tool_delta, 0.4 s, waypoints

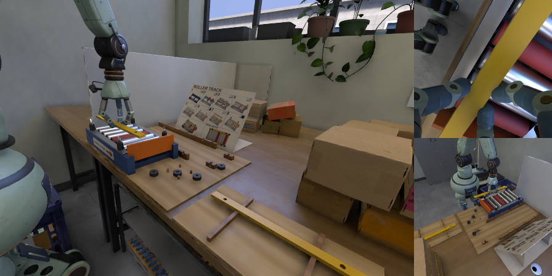R -307 205 669, 0 100 -2, 68 1 74, 21, tips 0 -22 147, 12 11 144, -13 11 144. Base. Camera 1108, 2 34 94, 100 -6 0

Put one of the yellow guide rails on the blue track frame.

R574497502500501501485t500511496i495493496m505493497 B500500500
